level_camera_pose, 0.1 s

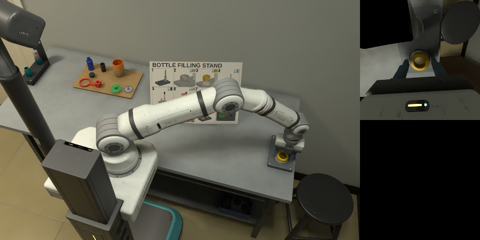R 460 1201 759, 0 100 1, 96 0 -28, 59. Base. Camera 1246, 1 78 62, 100 -1 0
R615800440500600501596500472059 B500500500

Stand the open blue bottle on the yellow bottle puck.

R615794440
